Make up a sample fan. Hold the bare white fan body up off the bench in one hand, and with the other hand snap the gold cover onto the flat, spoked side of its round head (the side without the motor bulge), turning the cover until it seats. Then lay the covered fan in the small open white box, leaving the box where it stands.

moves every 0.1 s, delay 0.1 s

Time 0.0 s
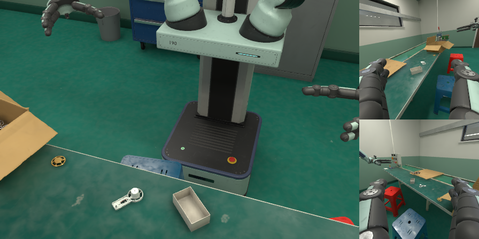C541 R410614510547507412412505453152t500408677i515590678m485590678e420533589 L594627408402507480481508598152t500592677i515409678m485409678e654558483

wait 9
R500501498 L498500500
R501504489502499502500t500504500i500497500m500497500 L487501498500500499500t500496500i500504500m500504500
R502509478504498505500t500507500i500493500m500493500 L473503496500499497500t500493500i500508500m500508500
R503515464506496507500t500510500i500490500m500490500 L457506494501498495500t500490500i500510500m500510500
R503519454508495509500t500510500i500490500m500490500 L446507493501498494500t500490500i500510500m500510500
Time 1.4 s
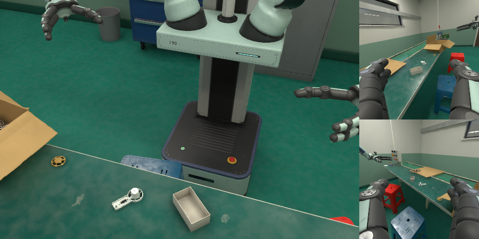C541 R411618501549514414413502450145t500415677i515583679m485583679e419534584 L583629407403511479480508598144t500585677i515417678m485417678e649556481

R503522450509495511500t500509500i500490500m500490500 L440508492501498493500t500491500i500510500m500510500
R504522449509495512500t500507500i500490500m500490500 L440509492501497493500t500493500i500510500m500510500
R504523450510495513500t500506499i500490499m500490499 L440509492500497492500t500494500i500511500m500511500
R503523450510495513500t500506499i500490499m500490499 L440510492500497492500t500494500i500511500m500511500
R502524450511495513500t500506500i500489500m500489500 L440511492501496492500t500493500i500511500m500511500
